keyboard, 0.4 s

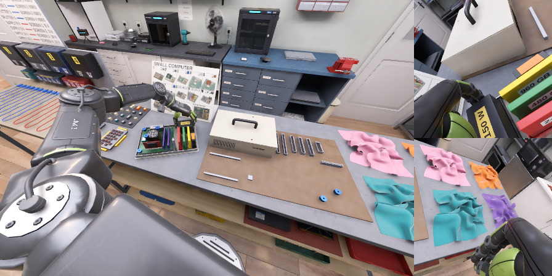R 567 352 -12, 0 100 0, 89 0 46, 0, tips 14 43 123, 24 50 125, 6 51 126, -10 41 60, -21 40 55. L -120 517 573, 0 100 0, -99 0 -15, 76, tips 15 -1 125, 24 -92 125, 6 -93 125, -10 -42 56, -22 -41 51. Base. Head 28 48. Camera 571, 0 74 67, 100 0 0

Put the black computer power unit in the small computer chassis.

L> a1 f9 x15
